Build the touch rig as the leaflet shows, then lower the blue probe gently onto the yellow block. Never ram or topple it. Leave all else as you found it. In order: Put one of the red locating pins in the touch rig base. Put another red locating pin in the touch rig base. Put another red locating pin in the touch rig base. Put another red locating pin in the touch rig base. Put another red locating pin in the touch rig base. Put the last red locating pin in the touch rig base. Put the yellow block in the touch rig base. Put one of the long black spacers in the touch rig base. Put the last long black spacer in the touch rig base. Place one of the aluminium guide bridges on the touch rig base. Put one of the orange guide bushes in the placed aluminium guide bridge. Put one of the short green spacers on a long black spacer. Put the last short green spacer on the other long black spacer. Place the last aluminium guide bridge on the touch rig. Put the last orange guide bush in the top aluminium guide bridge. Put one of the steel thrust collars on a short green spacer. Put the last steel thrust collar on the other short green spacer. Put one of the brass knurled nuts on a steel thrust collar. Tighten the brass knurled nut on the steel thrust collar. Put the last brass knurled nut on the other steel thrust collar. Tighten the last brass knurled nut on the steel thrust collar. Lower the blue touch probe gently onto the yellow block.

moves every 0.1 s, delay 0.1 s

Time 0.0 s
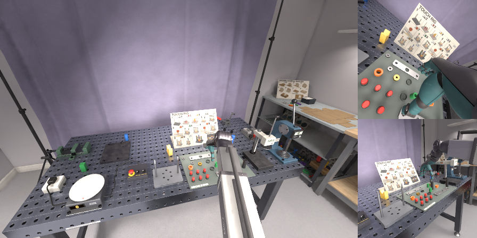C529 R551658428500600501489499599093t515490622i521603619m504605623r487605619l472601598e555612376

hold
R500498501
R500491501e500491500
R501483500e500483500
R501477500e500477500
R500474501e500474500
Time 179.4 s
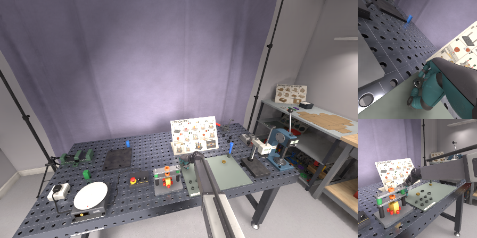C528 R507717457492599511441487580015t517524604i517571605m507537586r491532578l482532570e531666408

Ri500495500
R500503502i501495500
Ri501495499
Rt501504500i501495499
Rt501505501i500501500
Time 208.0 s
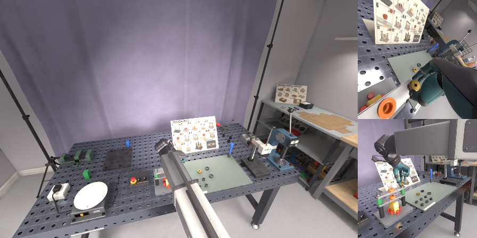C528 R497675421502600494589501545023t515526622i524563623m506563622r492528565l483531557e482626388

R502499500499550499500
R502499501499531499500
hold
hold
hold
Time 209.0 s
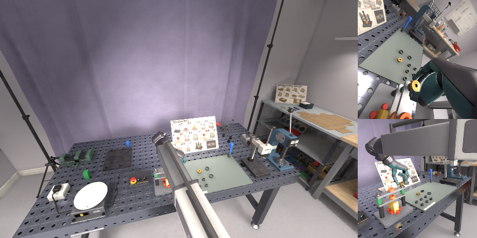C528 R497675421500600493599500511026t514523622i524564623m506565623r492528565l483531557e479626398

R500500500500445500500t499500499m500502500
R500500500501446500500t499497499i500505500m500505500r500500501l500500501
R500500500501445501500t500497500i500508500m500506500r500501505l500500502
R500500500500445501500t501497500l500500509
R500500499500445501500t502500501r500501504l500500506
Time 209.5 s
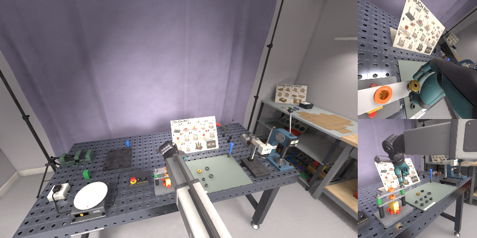C528 R497676422506600496542501591035t513520621i524570623m506571623r492529568l483531558e492626375

R500500499501446501500t501502500r499502508l499501509
R500500500501445502500t501503500l500501505
R501500500500446502500l500501504
R501499500500445502500r500501502l500501502
R501499500500446502500l500501502
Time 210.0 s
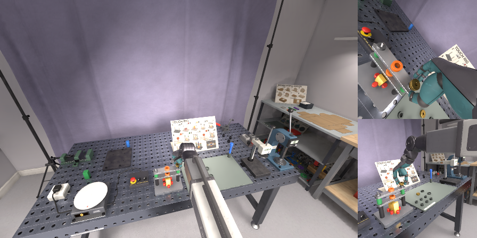C528 R496676421507600503444501583035t515522622i524572623m506572623r491531577l482532567e514626373

R501500500500445502500l500501502
R501500500499445502500
R501500501499445502500
R501500501499445501500l500500501
R501500500499445501500
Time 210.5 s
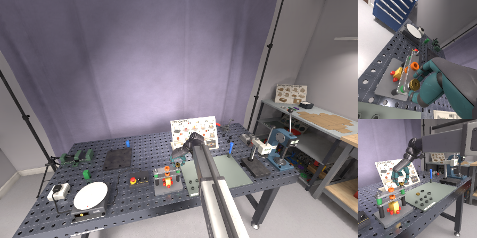C528 R496675421500600508400501495035t515522622i524572623m506572623r491531578l482533569e526626394

R501500500498445501500l500500501
R502499501498449500500l500500501
R501499501498468500500
hold
R500500500499498500500
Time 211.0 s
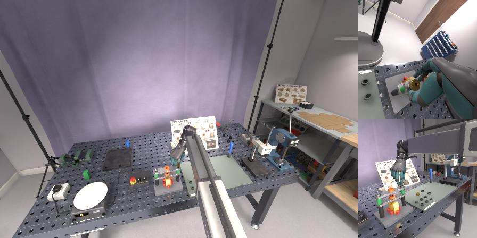C528 R496675420494600505434500425035t515522622i524572623m506572623r491531578l482532570e518626416

R501500501
Rt500501500i500498500m501499500
R501499500t500504500i500495500m501496500
Rm500496500
Rt500504500i500495500m500496500
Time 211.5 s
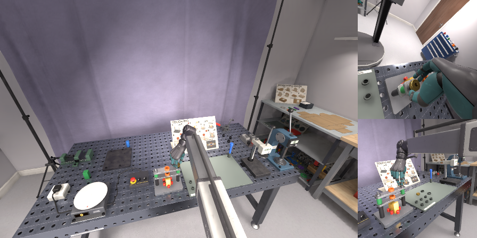C528 R496675420495600504434500425030t515524622i524569623m507570623r491531578l482532570e518626417

Rt500499500i500495500m500496500
R500501501i500495500m500496500
Rm500498500
Rt501507499i499497499m500498499l501500500
R501500501500504500500t501514497i498494499m500495498r500499496l501499497
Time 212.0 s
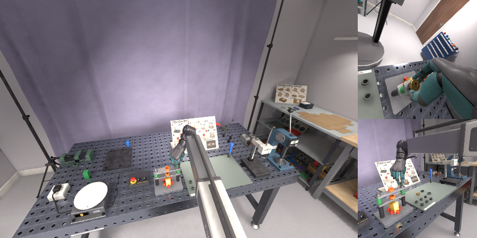C528 R496675421495600504434500425027t515524622i524565623m506566623r491531578l482532570e518626417

R501500501500523500500t502519495i498491498m499492497l502499496
R500500501501543500500r500499496
R500500500501552500500t502517495i498487497m499490497r500499496l502500496
R500500501500554500500r500499496l501499496
R500501502500555500500i498488497m500491497r500499496
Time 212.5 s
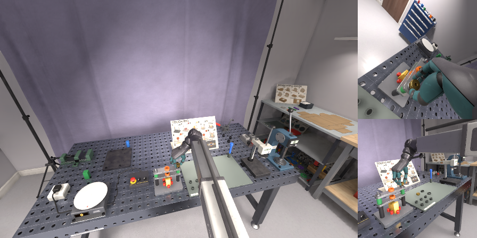C528 R496675421499600506402500480023t515527622i524564623m506565623r492530573l483531565e524626405

R500501502501554499500t501518494r500499496l501499496
R500501502501554499500m500492497r500499496l501500496
R501501502501554499500
R501501502502554499500r500499496
R502501502502553499500r500500496l500501498
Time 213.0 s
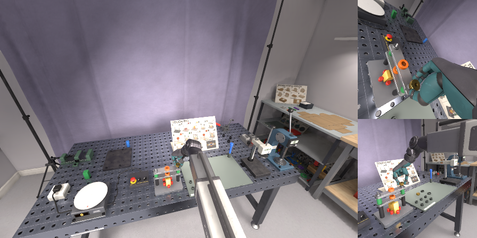C528 R496675421505600503432501574023t515527622i524564623m506564623r492529568l484530559e521626379

R502501502501554499500
R502501502500554498500
R503500502501554498500r500500497
R503500502501555498500
R503500502500555498500
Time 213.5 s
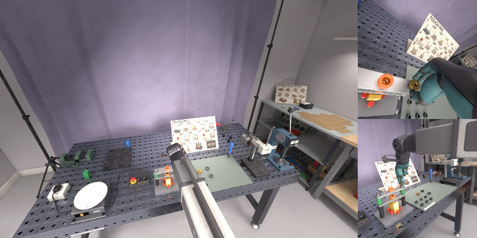C528 R497675421505600498528501596023t515526622i524564623m506564622r492529565l483531557e500626371

R503500501500553498500
R503500501499554498500
R503500501499554499500i499490498m500494498
R503500500499554499500
R502500500498550499500
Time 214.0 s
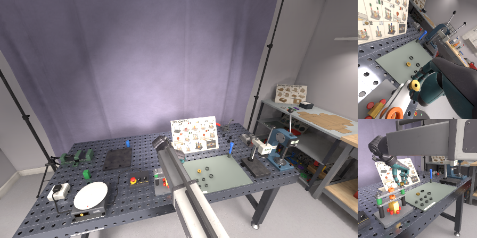C528 R497676421501600495597501525023t514525622i524563623m506564622r492529564l483531556e482626388

R502500500498531499500
hold
R502499500499502500500t505520494i498493498m500493497
hold
hold
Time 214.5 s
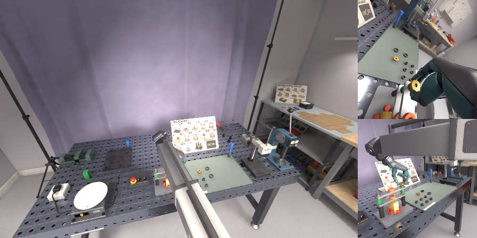C528 R497676421499600494599500487023t512525622i524562623m506564623r492529564l483531556e479626401

Rt504515496i499495499m499495498
R501499500499496500500t501505499i500498500m500498500r500500499
R501499500499477501500t499500500i500501500m500501500r500500499
R501500501499457501500t499499500r499500500
R500500500499448500500i500501500m500501500r499500500
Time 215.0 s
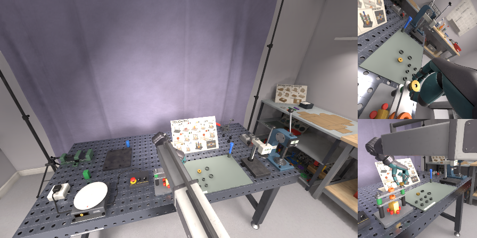C528 R497675421500600493599501511026t513523622i524563623m506565623r492529564l483531556e479626397

R500500500500445500500t499500499i500501500m500502500r500500499
R500500500500445501500t500498499i500503500m500504500r500500499
R500501500500445501500t501496499i500507500m500506500r500500503l500499504
R500501500501445501500t502497500i500508500m500505500r500501507l499500505
R500500499501445501500t502500500r500501505l499500509
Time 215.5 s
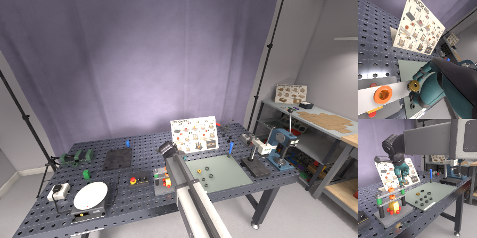C528 R497676422507600496542501591034t513520621i524568623m506570623r492528567l483531558e492626375

R500500499500445501500t501502501r500501503l500500505
R500500500500445502500t501503500m500501500r499502507l500501508
R501500500500445502500r499501503l500500505
R501500500500446502500r499501503
R501500500500445502500t500501500r500501502l500501502
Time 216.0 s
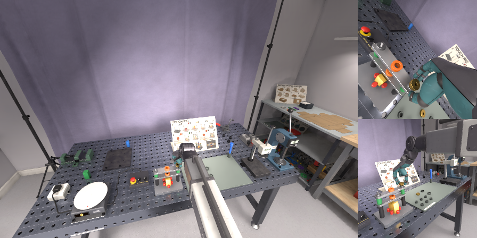C528 R496676421507600503445501583035t515522622i524572623m506572623r491531576l482531568e514626373

R501499500499445502500
R501499500499445502500l501501502
R501499501499445502500r500500501
R501500501499445502500
R501500500498445502500l500501501
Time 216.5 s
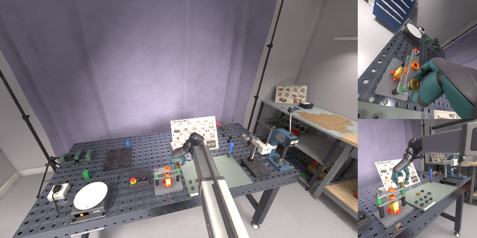C528 R496676421501600508400501495035t515523622i524572623m506572623r491531578l482532570e526626394

R501499500498445501500
R501499501498449500500
R501499501498468500500
R500499501499489501500
hold
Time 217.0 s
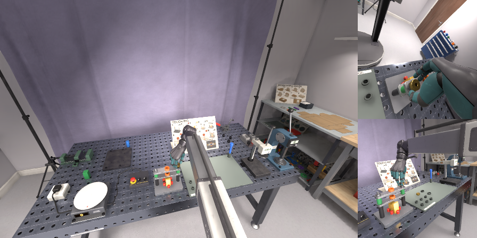C528 R497676420495600505433500426035t515523622i524572623m506572623r491531578l482532570e518626416

R501500501499499500500
hold
hold
Rt500501500i500497500m500498500
R501499500t500504500i500493500m500495500
hold
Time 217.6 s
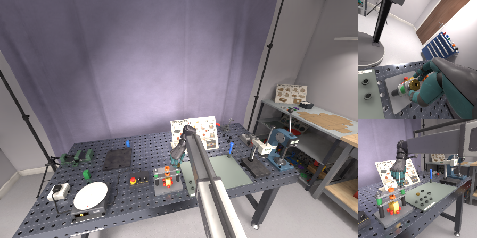C528 R497676421495600504434500425033t515523622i524571623m506572623r491531578l482532570e518626417

R500500500t500504500i500493500m500495500
Rt500499500i500493499m500495500
Ri500498500m500495500
R501500501t500502500i499498500m500499500
R501500501500504500500t501510498i499496499m500498499r500499498l501500499
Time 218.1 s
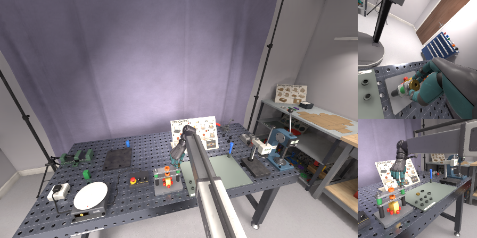C528 R496675420495600504434500425026t515524622i524564623m506565623r491531578l482532570e517626417

R501501501500523500500t501516495i498492498m500495497r500499496l501499496
R500501501501543500500t501514496l502499496
R500500501501552500500i498491498m499493497r500499496l502499496
R500500501500554500500t502514496i499490498m499492497r500499496l502500496
R499500502500554500500t502516495i499489498r500499496l501499496
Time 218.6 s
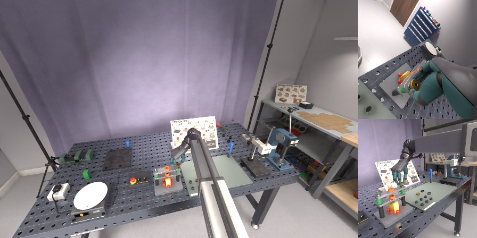C528 R496676421498600506405500470023t515527621i524565623m507566622r492530575l483531566e525626405

R500500502501555499500t502517495m500491497r500499496l501499496
R500501502501554499500m500492497r500499496l500499496
R501501502501554499500r500499496
R502501502502554499500t503518494r500499496l500500497
R502501502502554499500r500499496
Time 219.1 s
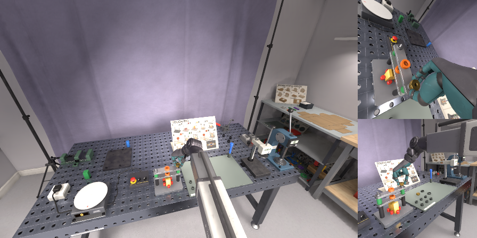C528 R496676421504600503425501566023t514526622i525563623m506565622r492529570l483530560e521626379

R502501502501554499500
R502501502500553498500r500500497l500501499
R503500502500554498500
R503500502501554498500
R503500501500554498500r500501497
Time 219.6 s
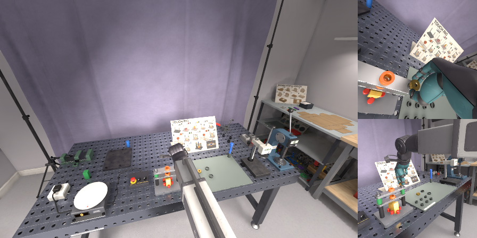C528 R497676421505600498518501598023t515526622i525563623m506564622r492528566l483531557e500626371

R503500501500555498500
R503500501499555498500
R503500501499554499500m500494498
R503500500499554499500
R502500500498550499500
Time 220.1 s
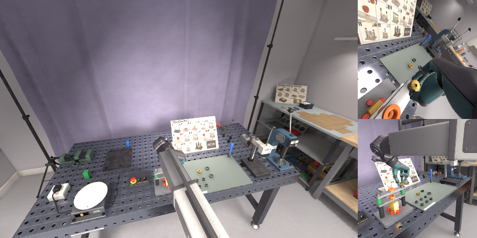C528 R497676421501600495594501535023t515525622i525562623m506564622r492529564l483531557e482626388

R502499500498532499500
hold
hold
hold
Rt503510498i499496499m500497499r500500499
R501499500499496501500t499500500i500499500m500501500r500500501
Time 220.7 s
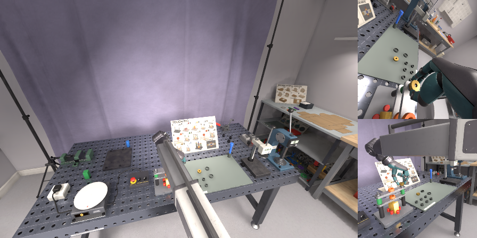C528 R497676421500600494599500488023t513525622i525562623m507564622r492529564l483531557e479627401

R501499501499477501500t500499500i500501500r499500500
R501500501499457501500i500501500m500501500r500500499
R500501500500448500500t500500499m500501500r500500499
R500500500500446500500t500500499i500502500m500502500
R500500499500445501500t499497499i500505500m500505500r500500501
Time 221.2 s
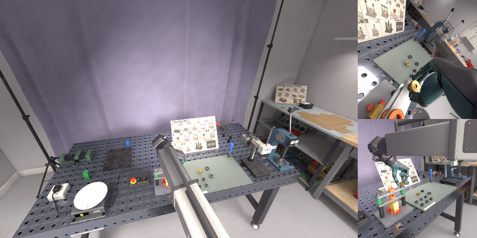C528 R497676422503600493592500540027t514522622i525563623m507565622r492529565l483531557e482626387

R500501499500445501500t500496500i500510500m500506500r500500503l499501504
R500501500500445501500t501498500i499509500r499501509l500500506
R500500500500445501500t501501501i499505500l500500510
R500500499501446502500t501503501r499501506l500501507
R500500499500446502500t501503500r500502504
